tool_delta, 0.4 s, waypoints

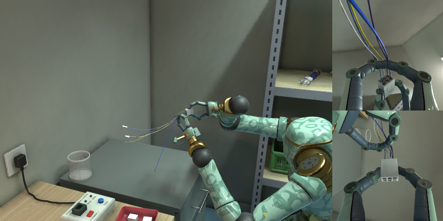R 90 379 1031, -98 17 10, -18 -97 -14, 14, tips 0 -10 95, 0 15 95. L 46 384 1011, -46 -68 57, 24 -72 -66, 0, tips 0 3 86, 0 -3 87. Camera 689, 0 34 94, 100 -1 0

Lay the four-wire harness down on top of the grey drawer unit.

R500500499500500500486t500530476i500459461 L498501498500500500500t500488489i500519483
